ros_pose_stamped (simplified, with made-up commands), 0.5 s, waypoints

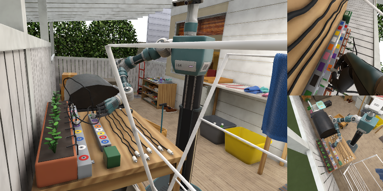R 512 -280 64, 60 -67 -44, 74 67 -2, 2, tips 19 34 106, 18 57 108, 6 45 63, -10 43 56, -22 42 51. Base. Camera 1053 484 421, -76 -61 -25, -64 77 6
pose: {position: {x: 0.5117, y: -0.2798, z: 0.0643}, orientation: {x: 0.338, y: 0.778, z: -0.221, w: 0.481}}
gripper: {position: 0.0020}
thumb: {thumb_x: 0.0185, thumb_y: 0.0341, thumb_z: 0.1065}
index: {index_x: 0.0184, index_y: 0.0571, index_z: 0.1082}
middle: {middle_x: 0.0064, middle_y: 0.0452, middle_z: 0.0625}
ring: {ring_x: -0.0100, ring_y: 0.0432, ring_z: 0.0557}
little: {little_x: -0.0221, little_y: 0.0416, little_z: 0.0508}
base: {forward: 0.0000, left: 0.0000, turn_left: 0.000}

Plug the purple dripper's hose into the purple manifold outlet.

pose: {position: {x: 0.5209, y: -0.2893, z: 0.0614}, orientation: {x: 0.335, y: 0.776, z: -0.225, w: 0.485}}
gripper: {position: 0.0000}
thumb: {thumb_x: 0.0191, thumb_y: 0.0406, thumb_z: 0.1034}
index: {index_x: 0.0198, index_y: 0.0501, index_z: 0.1043}
middle: {middle_x: 0.0064, middle_y: 0.0444, middle_z: 0.0630}
ring: {ring_x: -0.0102, ring_y: 0.0435, ring_z: 0.0556}
little: {little_x: -0.0217, little_y: 0.0416, little_z: 0.0508}
